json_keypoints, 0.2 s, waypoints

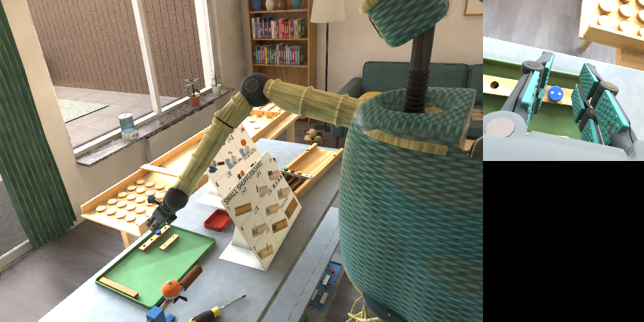R 946 73 72, 68 -2 -73, -2 -100 1, 34. Base. Camera -88 845 928, 53 -72 -44, -82 -56 -8
{"arm": {"points": [863.7, 75.6, 159.8, 946.0, 100.7, 71.9, 945.1, 46.2, 72.3]}, "base": [0.0, 0.0, 0.000]}

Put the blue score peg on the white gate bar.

{"arm": {"points": [863.7, 76.9, 156.5, 946.1, 101.9, 68.6, 945.1, 47.5, 69.0]}}
